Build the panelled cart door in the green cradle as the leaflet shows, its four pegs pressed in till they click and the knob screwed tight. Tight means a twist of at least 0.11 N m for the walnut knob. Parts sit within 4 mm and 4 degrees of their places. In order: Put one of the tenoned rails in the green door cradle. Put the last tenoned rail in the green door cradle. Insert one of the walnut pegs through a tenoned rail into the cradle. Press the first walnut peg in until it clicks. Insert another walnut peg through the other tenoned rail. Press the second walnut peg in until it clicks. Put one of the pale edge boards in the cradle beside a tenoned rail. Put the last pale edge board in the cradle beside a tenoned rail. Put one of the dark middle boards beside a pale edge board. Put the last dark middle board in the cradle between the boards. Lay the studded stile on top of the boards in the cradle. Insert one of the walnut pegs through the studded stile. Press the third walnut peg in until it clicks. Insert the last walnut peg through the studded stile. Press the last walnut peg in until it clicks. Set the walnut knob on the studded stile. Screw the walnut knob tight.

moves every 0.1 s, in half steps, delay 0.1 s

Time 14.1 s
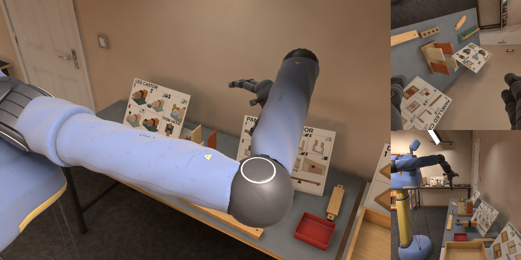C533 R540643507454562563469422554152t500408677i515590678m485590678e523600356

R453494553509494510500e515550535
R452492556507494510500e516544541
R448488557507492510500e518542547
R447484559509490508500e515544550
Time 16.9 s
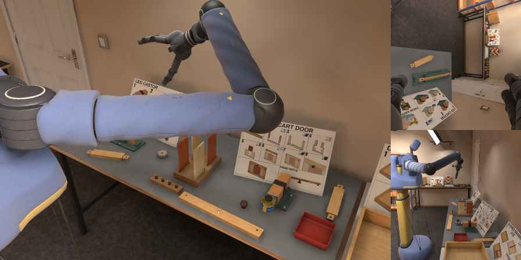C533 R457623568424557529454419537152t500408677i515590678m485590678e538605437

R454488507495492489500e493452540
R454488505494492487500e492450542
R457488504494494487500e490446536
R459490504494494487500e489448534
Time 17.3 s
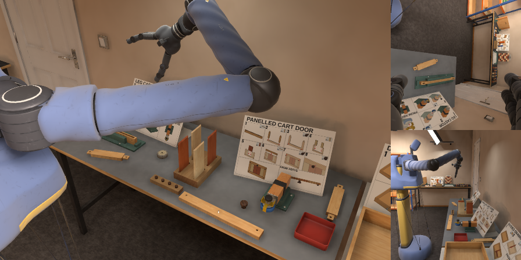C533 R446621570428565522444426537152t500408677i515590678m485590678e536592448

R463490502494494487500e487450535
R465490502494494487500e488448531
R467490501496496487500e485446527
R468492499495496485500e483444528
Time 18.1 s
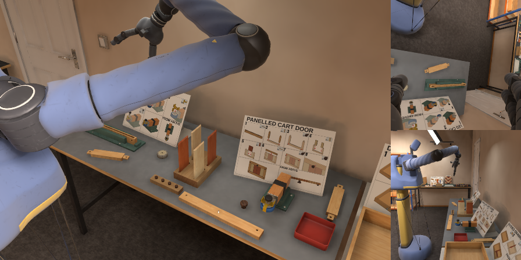C533 R435619570441580511429441539152t500408677i515590678m485590678e529568461

R482492495495498485500e480446516
R484494494495498485500e478448517
R486492496495498485500e477448515
R488492495495500485500e477448513
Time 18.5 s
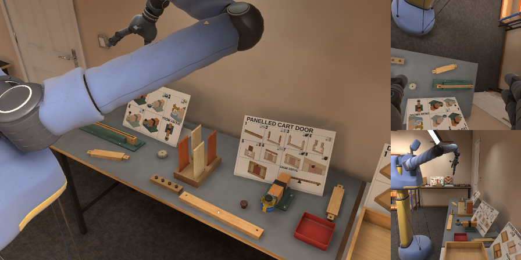C533 R432619569448585508423450539152t500408677i515590678m485590678e525559464

R492492494496500487500e478448509
R494494493496500487500e477450507
R496494493497500484500e476452509
R496492495497500484500e475454507
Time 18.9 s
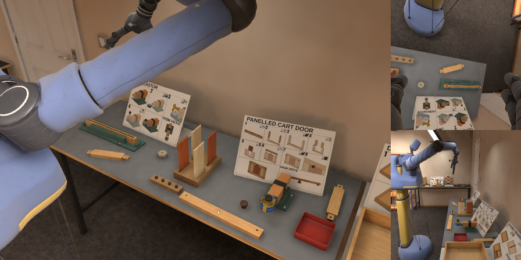C533 R431618568457590505419459541152t500408677i515590678m485590678e520548466

R496490495496502487500e474454505
R498492494496502487500e476458505
R500492494498502486500e478458502
R500492494498502486500e478460502
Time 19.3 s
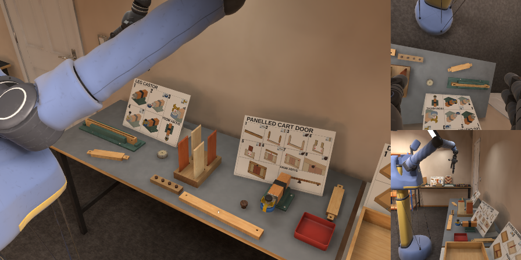C533 R432617567466594504415468542152t500408677i515590678m485590678e514538468

R502490493499502488500e475462501
R502490493497502488500e477464500
R504490493497502488500e475464501
R504490493499502488500e477464499
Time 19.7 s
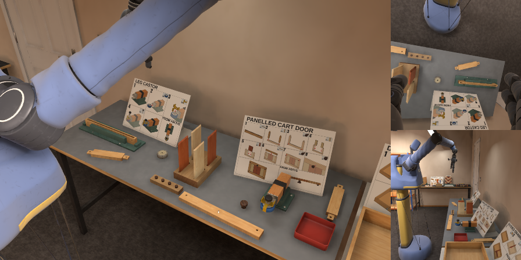C533 R433615566475597502414476544152t500408677i515590678m485590678e509529468

R504492493499502488500e479468498
R504490493499502488500e479470500
R505490494499502490500e479472500
R505488494499502490500e480474497
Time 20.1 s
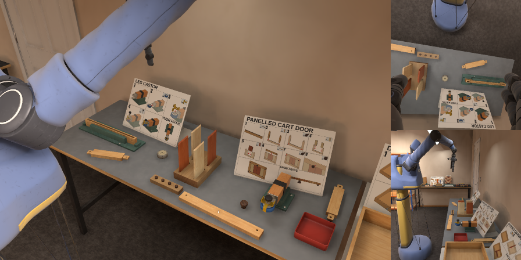C533 R435614565483598501413484546152t500408677i515590678m485590678e504522468

R505490494499504490500e480476497
R505490494500504492500e482476497
R505490494498502492500e482478497
R505492494498502492500e485482498
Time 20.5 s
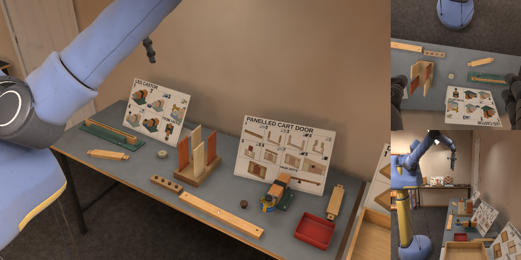C533 R437612564489599501413490548152t500408677i515590678m485590678e500516467

R503492495500502492500e487484498
R503490495500502494500e489484497
R503492495498502494500e489484497
R503492495498502494500e489486497
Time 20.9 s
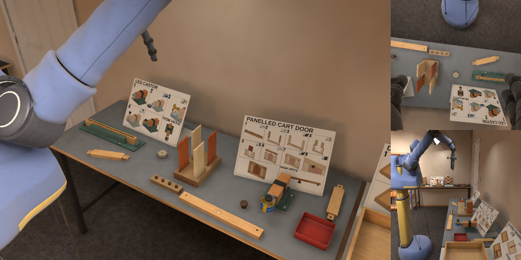C533 R439611563494600501413494549152t500408677i515590678m485590678e496511466

R501492496500502494500e491490498
R501494496e493492498
R501494496499502496500
R501494496499502496500
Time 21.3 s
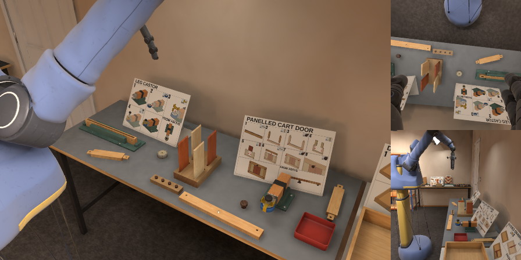C533 R440610562497600500414498550152t500408677i515590678m485590678e494508465

R499494498
R498496499501500498500
R498496499
R497496497499500498500
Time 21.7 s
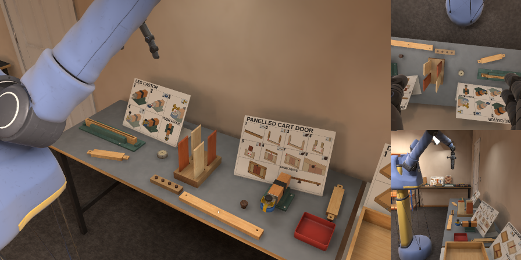C533 R441609562499600500414499551152t500408677i515590678m485590678e493507465

hold
hold
hold
hold
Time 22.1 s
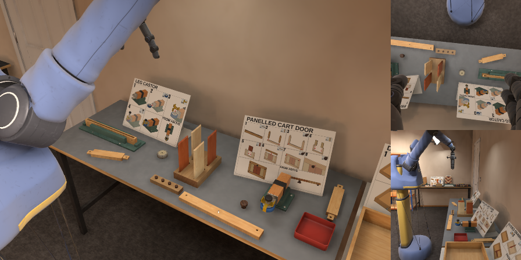C533 R442609561500600500414500551152t500408677i515590678m485590678e492507465

hold
R492496500
R490496501
hold
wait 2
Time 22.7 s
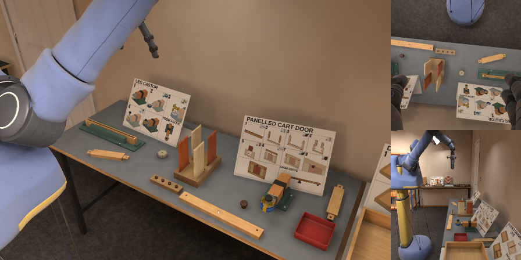C533 R441609562500600500414500551152t500408677i515590678m485590678e492506466

R497494497t500503500i500497500m500497500e494492493
Rt500512500i500489500m500489500e488484489
R495494497i500488500m500488500
Rt500510499i500489499m500489499
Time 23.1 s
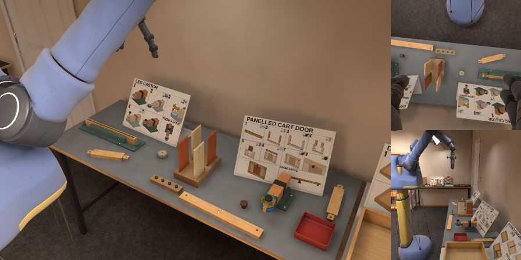C533 R441609561500600500414500551144t500416677i515583679m485583679e490504464

Rt500508499i500490499m500490499
Rt500507500i500489500m500489500
Rt500506500i500488500m500488500
Rt500506500i500488500m500488500
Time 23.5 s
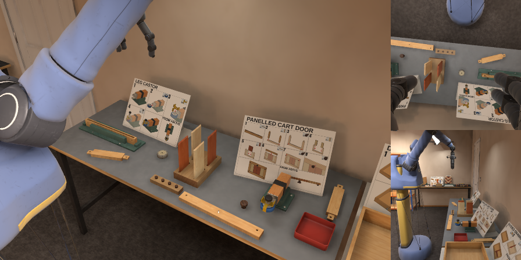C533 R441609561500600500414500551123t500425677i515571678m485571678e490504464

Rt500507500i500488500m500488500 B500499501
Rt500508500i500488500m500488500 B502495502
Rt500509500i500488500m500488500 B506488504
R500498500t500509500i500488500m500488500 B510480506
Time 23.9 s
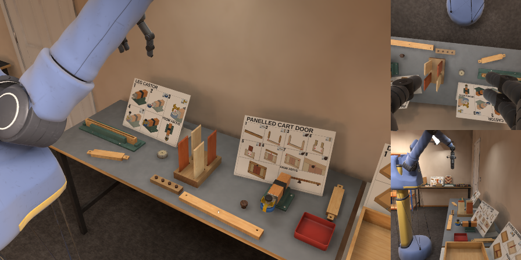C533 R441608562500600500414500551100t500433677i515556678m485556678e491504465

Rt500509500i500488500m500488500 B514472507
Rt500509500i500489500m500489500 B518465509
Rt500509500i500495500m500495500 B521459511
Rt500511500i500496500m500496500 B523455513
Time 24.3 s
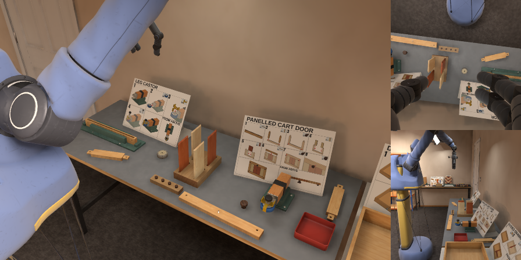C533 R451608563500600500413500549075t500444677i515542678m485542678e503504467

Rt500512500 B524453513
Rt500502500i500497500m500497500 B525451513
Rt500509499i500491499m500491499 B525450514
Rt500503500i500498500m500498500 B525451514
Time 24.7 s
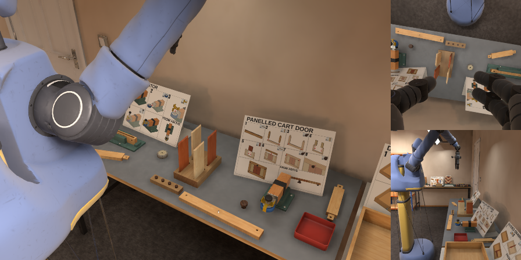C533 R471608566500600500411500545060t500455677i515538678m485538678e529504473

Rt500511498i500494499m500494499 B523454512
Rt500501500i500505500m500505500 B521459511
Rt500499500 B518464510
B514471508
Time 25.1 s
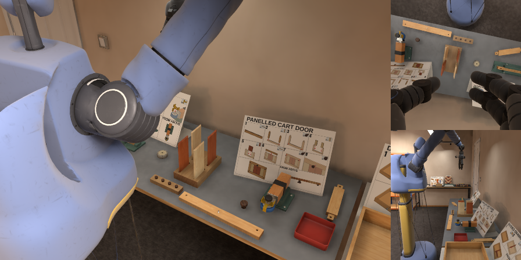C533 R486609569500600500409500542047t500463676i515534677m485534677e544504478

B511479506
B507487504
hold
hold
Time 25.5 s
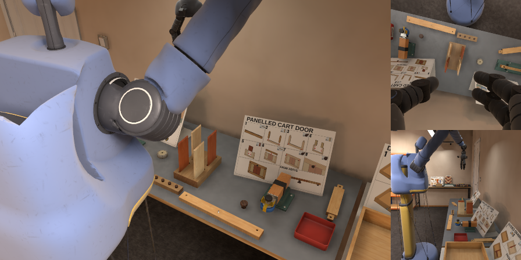C533 R493608571500600500409500541055t500460676i515538678m485538678e553504481

R503504495
R539534484
R581570472500502500500
R602588464e577556463
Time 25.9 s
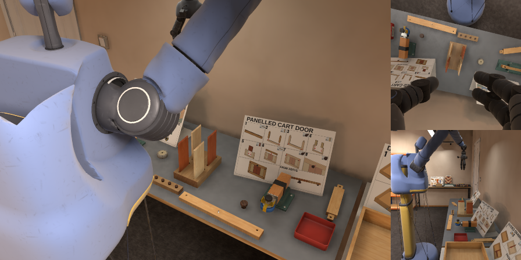C533 R496611570500600500409500541056t500460676i515539678m485539678e557506479

R601588462e570554461
R593584462500502500500e566556462
R587584464e563558460
R587584464e559560460
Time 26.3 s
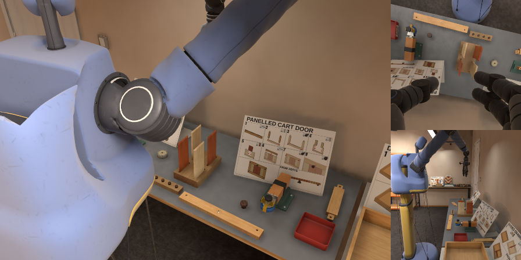C533 R521633562499600500409499542056t500460676i515539678m485539678e575521469

R591586463501502498500e558564458
R596584464e556564456
R596586464e552564458
R596586465499502498500e548564457
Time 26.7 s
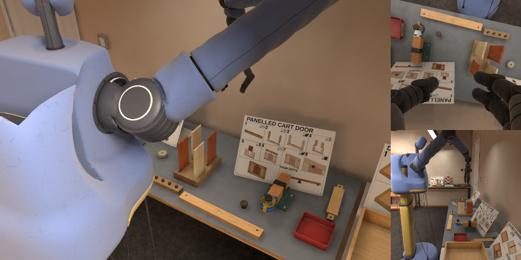C533 R538650555499600500410499543056t500460676i515539678m485539678e584530462

R594584466e544564458
R594584464501502498500e541562455
R594584464e538562458
R594584464501502498500e534562459
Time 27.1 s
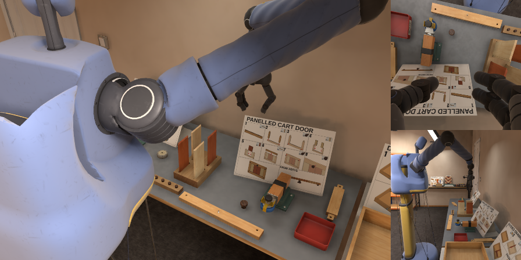C533 R562671547499600500410499544056t500460676i515539678m485539678e595546450

R594584464e530560462
R594586464501502498500e527560465
R596584465e524558468
R596584465501502498500e522558469
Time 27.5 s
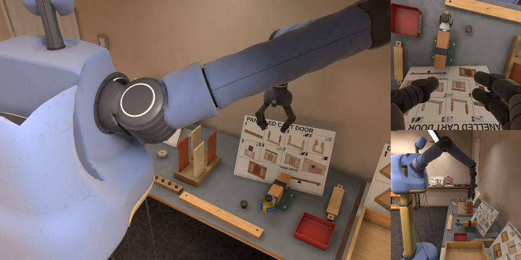C533 R580688540499600500411499545056t500460676i515539678m485539678e600555444

R596584465e519556478
R596584465501502498500e516552483
R594584466
R595584468501502498500
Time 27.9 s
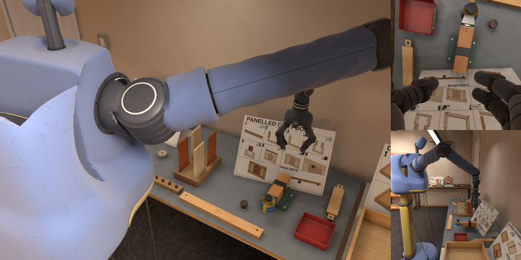C533 R602707533499600499411500546056t500460676i515539678m485539678e604566439

R596584465
R596582465501502498500
R597582467
R597584467503502497500
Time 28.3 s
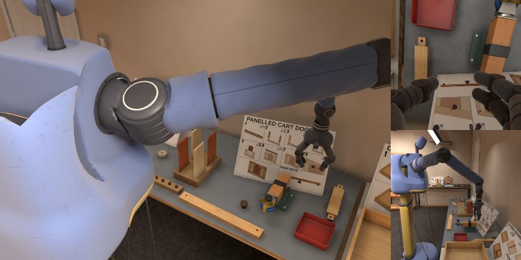C533 R625729524499600499412500547056t500460676i515539678m485539678e607580438

R595584468
R595582468501502498500
R590576472501502498500
R556546484
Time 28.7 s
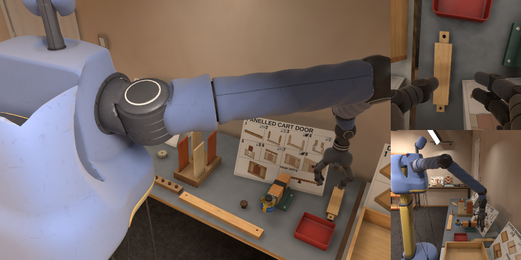C533 R644745518499600499412500548056t500460676i515539678m485539678e607589441

R519512494
hold
hold
hold
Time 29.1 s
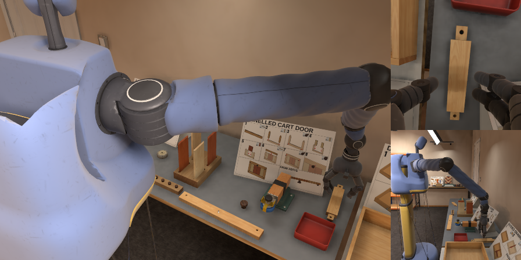C533 R651752515500600499413500549056t500460676i515539678m485539678e608593442

hold
R501498502
R503496503
hold
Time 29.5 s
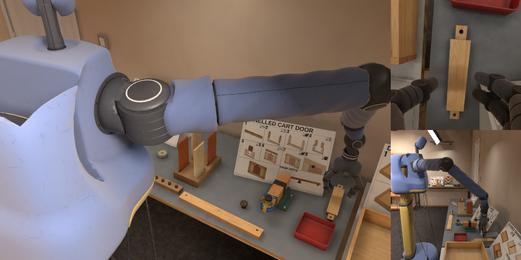C533 R651752516500600500413500549056t500460676i515539678m485539678e607594443

hold
hold
R496518499
R496542501
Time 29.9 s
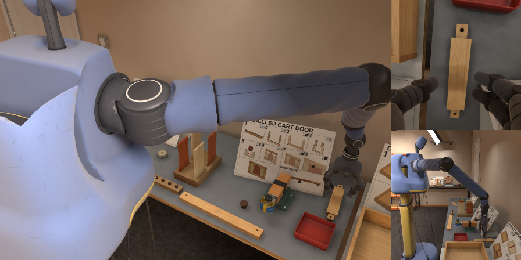C533 R652752516500600500413500549056t500460676i515539678m485539678e607594443

R494554502e498566515
R497550503502502499500e501570504
R495552497e497564505
R496546499e496560507
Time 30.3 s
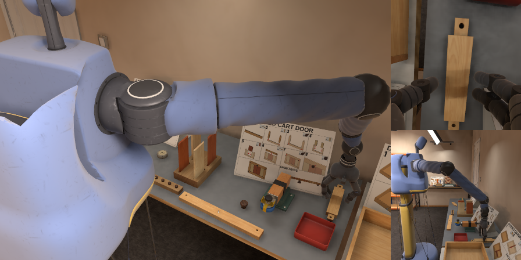C533 R652763517500600499413500549056t500460676i515539678m485539678e607603445

R495526497
R495506497
Rm500500501
hold
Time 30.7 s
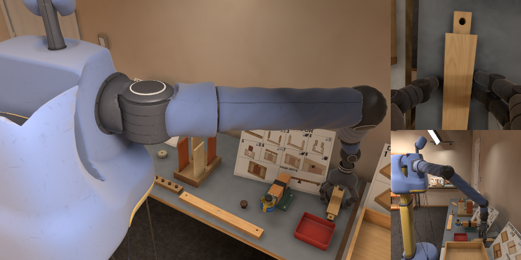C533 R651769516500600500413500550056t500460676i515539678m485539677e607610445

hold
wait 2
R497496497
hold
hold
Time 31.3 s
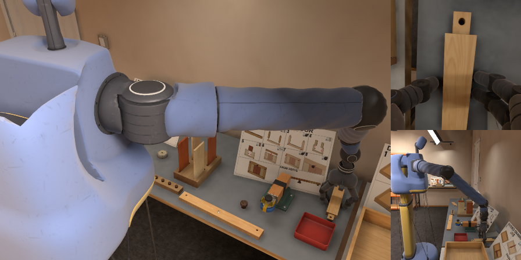C533 R651769516500600500413500550056t500460676i515539678m485538678e607610444

hold
Rt500504500i500496500m500495500
hold
Rt500504501i500496501m500495500
Rt500504501i500496501m500495500
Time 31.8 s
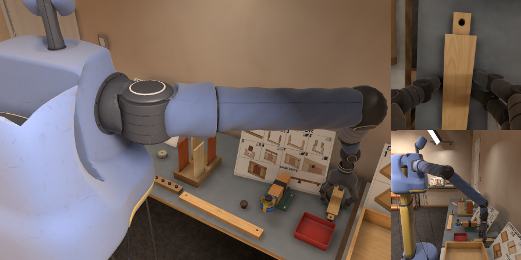C533 R651769516500600500413500550049t500463676i515536678m485535678e607610444

Rt500505500i500496500m500495500
Rt500506500i500494500m500495500
Rt500506500i500494500m500499500
Rt500504499i500497499m500496499
Rt500513496i500491497m500489497
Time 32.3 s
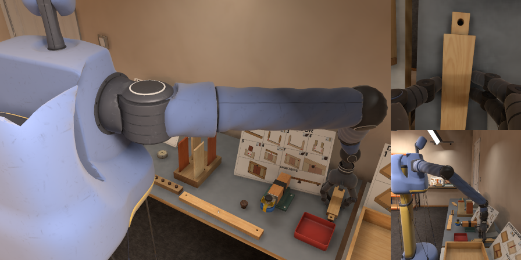C533 R651769516500600500413500550042t500468677i515532679m485532678e607610444

Rt500521492i500484495m500483495
Rt500524491i500482494m500481494
Ri500481494m500480494
hold
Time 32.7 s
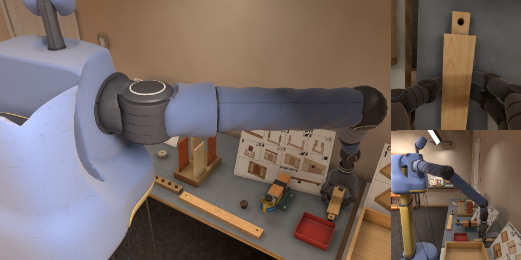C533 R651769516500600500413500550038t500470676i515531678m485531678e607610444

Ri500481495
hold
R498482499
R498454499e501502477
R498422499e507502458
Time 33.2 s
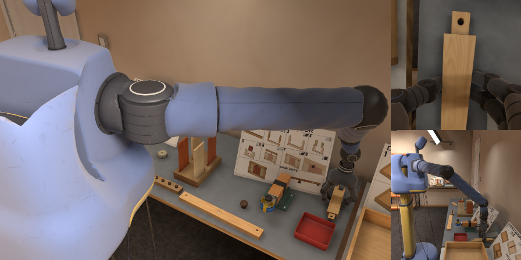C533 R651765516500600500413500549038t500470676i515531678m485531678e608609441

R497394497
R498378501
R499370502
R498372501
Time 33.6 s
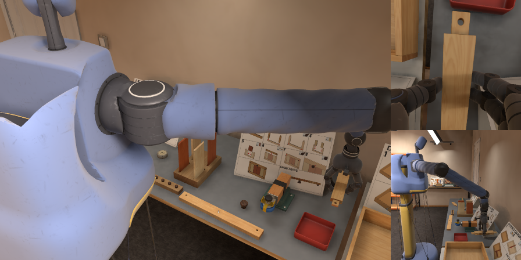C533 R651742516501600501413500550038t500470676i515531678m485531678e609602429

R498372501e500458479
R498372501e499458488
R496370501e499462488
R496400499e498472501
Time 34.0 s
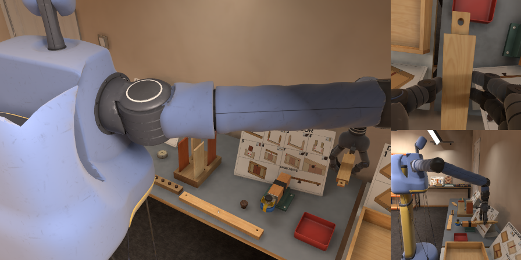C533 R652719516501600501413500549038t500470676i515531678m485531678e609595423

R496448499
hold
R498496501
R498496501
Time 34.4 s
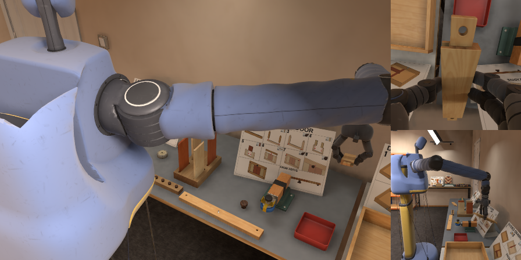C533 R651709516500600501413500550037t500470676i515530678m485531678e608591421

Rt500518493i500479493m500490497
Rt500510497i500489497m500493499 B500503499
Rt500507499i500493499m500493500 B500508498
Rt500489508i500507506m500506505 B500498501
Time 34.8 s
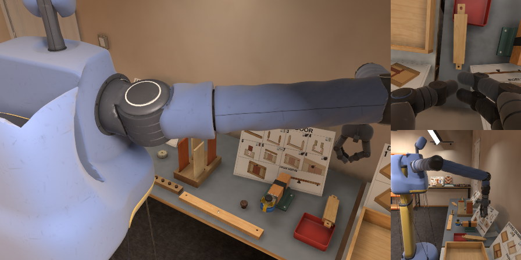C533 R651709516500600500413500550000t500494668i515510672m485510672e608591421

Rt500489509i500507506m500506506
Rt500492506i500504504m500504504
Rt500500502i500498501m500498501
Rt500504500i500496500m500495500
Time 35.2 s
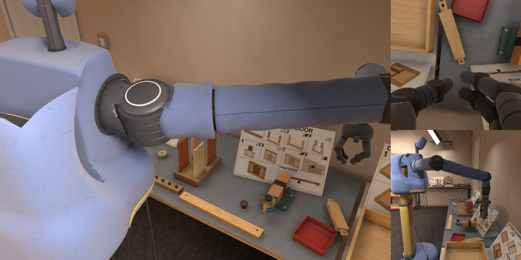C533 R652710516500600500413500550007t500485676i515515678m485514678e608591421

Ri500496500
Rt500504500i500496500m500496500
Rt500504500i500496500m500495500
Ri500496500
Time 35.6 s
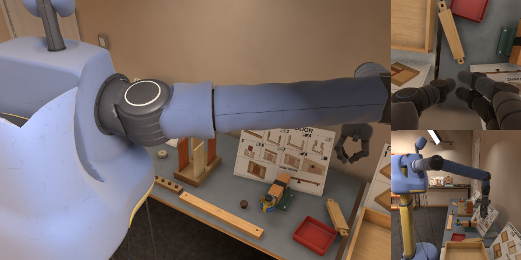C533 R651709516500600500413500549000t500489676i515511678m485510678e608590421

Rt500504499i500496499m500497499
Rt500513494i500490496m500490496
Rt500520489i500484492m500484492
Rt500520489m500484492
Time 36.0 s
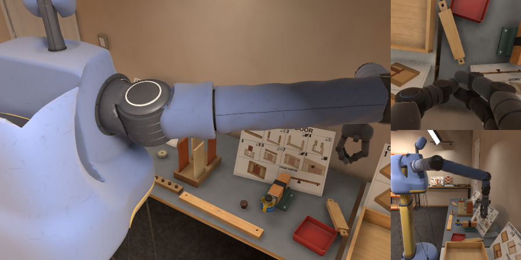C533 R651709516500600500413500549000t500495675i515505676m485505677e608591421

Rt500518490i500486493
Rt500517490i500487494m500486493
R494502495500498500500t500513492i500490495m500489494
R485516492498494501500t500496498i500505499m500505499
R478528488497490503500t500475502i500520502m500519501
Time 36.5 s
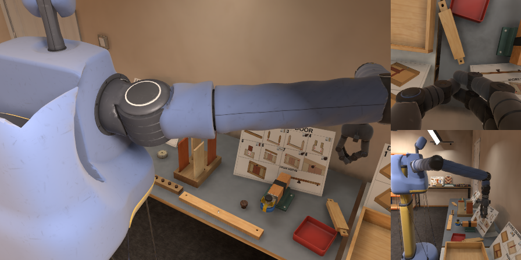C533 R651709516500600500413500549000t500496674i515505676m485504676e608591421

R475534486497488503500t500467503i500528503m500537503
R475532486497490503500t500471503i500532503m500532503
R475532486495490504500t500481501m500521501
R475532486495488504500
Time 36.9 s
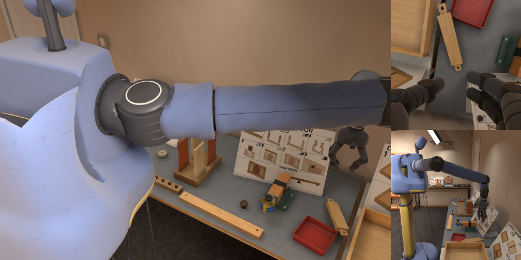C533 R647717514498600498409500542043t500466676i515530679m485534679e609593422

R475532486497488503500m500502499
R475534485497488503500
R477534484497490503500t500501500i500500499e501506516
R478532488497490503500t500501500e500510521
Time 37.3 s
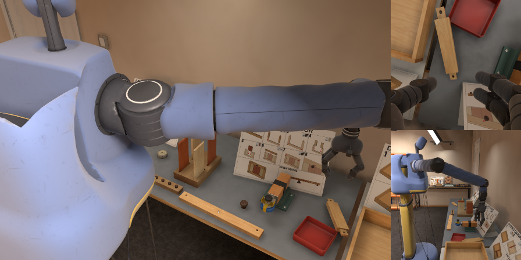C533 R642725511496600494406499534061t500457677i515541679m485541678e609595423

R477532486497488503500e501512516
R475534485497488503500
R475532486497490503500
R475534485495490504500
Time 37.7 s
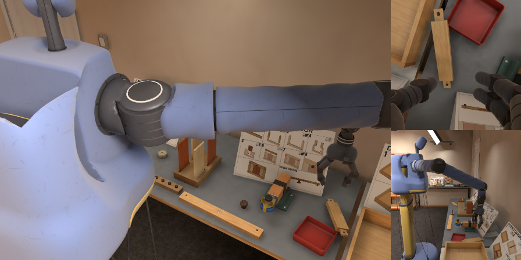C533 R638733508495599491404497526060t500458677i515541678m485541678e609597425

R475532486497488503500
R475534486497488503500
R475534486497488503500e501524516
R480526489497492503500e501532512
